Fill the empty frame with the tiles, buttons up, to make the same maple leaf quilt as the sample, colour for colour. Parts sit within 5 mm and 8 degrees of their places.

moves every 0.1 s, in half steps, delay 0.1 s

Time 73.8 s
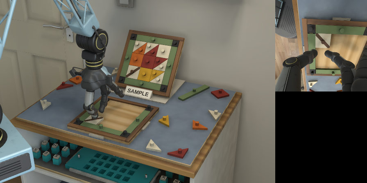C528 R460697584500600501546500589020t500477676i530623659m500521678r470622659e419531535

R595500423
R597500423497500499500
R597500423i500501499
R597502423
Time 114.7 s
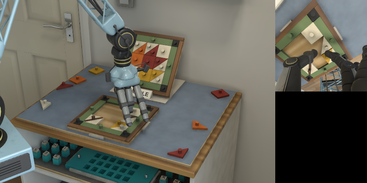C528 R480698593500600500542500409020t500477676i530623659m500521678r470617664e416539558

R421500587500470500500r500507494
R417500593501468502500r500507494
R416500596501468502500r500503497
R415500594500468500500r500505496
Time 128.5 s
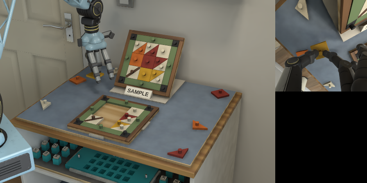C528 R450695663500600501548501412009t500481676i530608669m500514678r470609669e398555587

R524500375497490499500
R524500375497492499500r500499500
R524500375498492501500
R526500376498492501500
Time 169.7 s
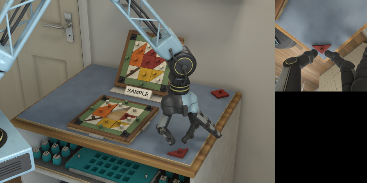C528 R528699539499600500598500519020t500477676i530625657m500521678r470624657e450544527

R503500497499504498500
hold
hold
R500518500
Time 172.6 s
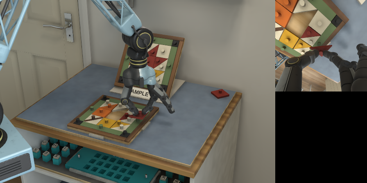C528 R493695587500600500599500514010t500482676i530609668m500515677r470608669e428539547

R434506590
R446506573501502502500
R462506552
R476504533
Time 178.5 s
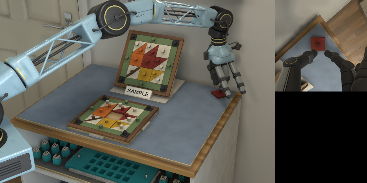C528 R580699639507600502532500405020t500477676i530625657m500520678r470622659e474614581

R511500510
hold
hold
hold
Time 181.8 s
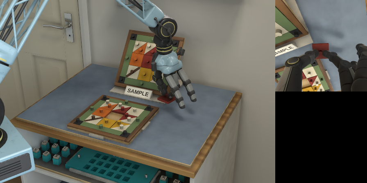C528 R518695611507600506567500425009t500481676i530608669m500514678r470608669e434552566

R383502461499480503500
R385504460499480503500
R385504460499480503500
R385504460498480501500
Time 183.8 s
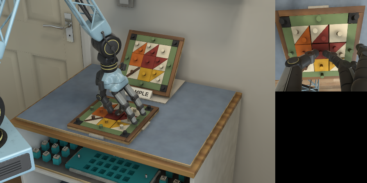C528 R472704596504600507584500446009t500481676i530608669m500514678r470608669e418538554

R500502500
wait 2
R499500498t500502499m500497499
R499502498t500500501m500499500
Rt500499500m500501500
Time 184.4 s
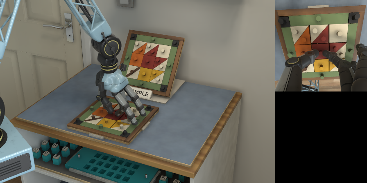C528 R472704596504600507584500446009t500481676i530608669m500514678r470608669e418538554

Rt500499500
R500502500t500498500m500501500
Rt500498500m500501500
Rt500494500m500505500
Rt500494500m500506500
Rt500494500
Rt500495500m500504500
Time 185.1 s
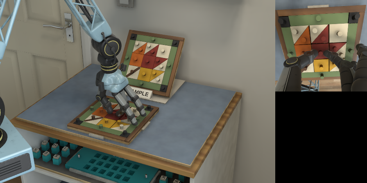C528 R472704596504600507584500446019t500477676i530608669m500519678r470608669e418538554

hold
hold
Rt500502500i500517487m500501500r500516487
Ri500515489m500496499r500514489
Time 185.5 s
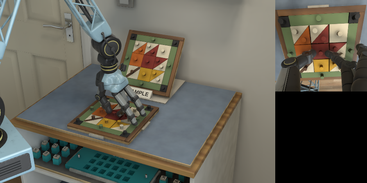C528 R472704596504600507584500446024t500473676i530608669m500521678r470608669e418538554

R500494500t500504499i500507495m500494498r500507495
R501480502i500496503r500496503
R501464502t500503499r500495504
R500448500i500495504r500493505
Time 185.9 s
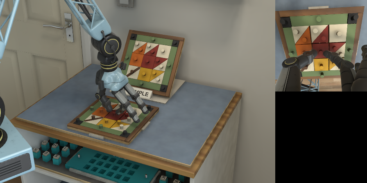C528 R472701597504600507584500446016t500477675i530616663m500516676r470616664e416536552

R499432498t500501501i500509493m500505502r500509493
R499416498t500500501i500509493r500509493
R499406498i500509493
R499402498
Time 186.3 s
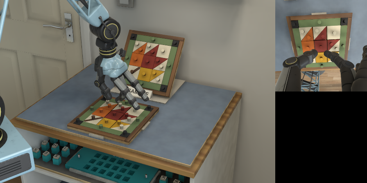C528 R472687596505600508584500446019t500477676i530622659m500519678r470622659e410532546

R498410496
R497424495r500501499
R498442496
R498460496
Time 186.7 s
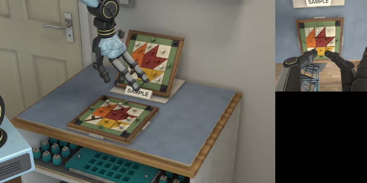C528 R472668595505600508584500446020t500477676i530625657m500520678r470624657e400526532

R499478498
hold
hold
hold
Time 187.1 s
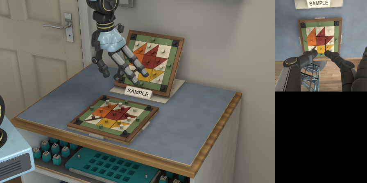C528 R472665595504600507584500446020t500477676i530625657m500520678r470625657e399525530

hold
hold
hold
hold
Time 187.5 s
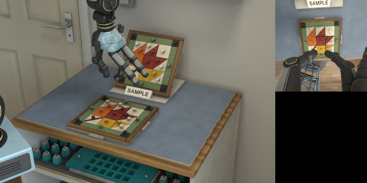C528 R472665595504600507584500446020t500477676i530625657m500520678r470625657e399525530

hold
hold
hold
hold
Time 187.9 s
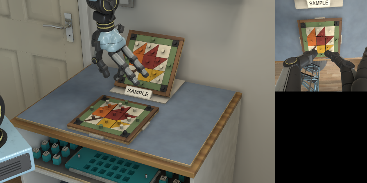C528 R472665595504600507584500446020t500477676i530625657m500520678r470625657e399525530

done
